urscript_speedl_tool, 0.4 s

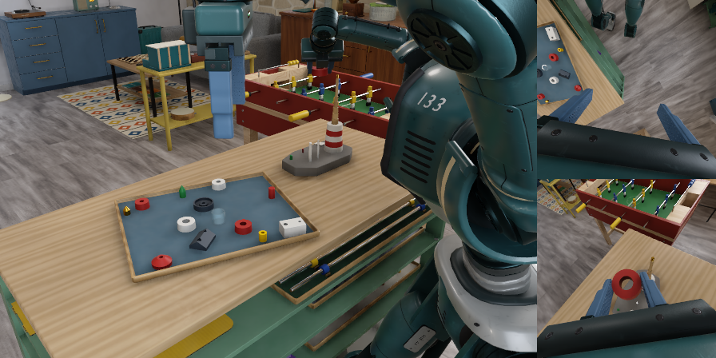R 146 317 1330, 4 70 71, 100 -2 -4, 46. L -46 170 520, 0 100 0, -6 0 -100, 110. Base. Camera 622, 0 45 89, 100 1 0

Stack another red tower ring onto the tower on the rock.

speedl(in_tool([0.061, 0.119, 0.076, -0.24, -0.02, 0.24]), a=5) # right
rq_move(171) # right
speedl(in_tool([0.000, 0.000, 0.000, 0.00, 0.00, 0.00]), a=5) # left
rq_move(0) # left
set_base([0.000, 0.000, 0.000])
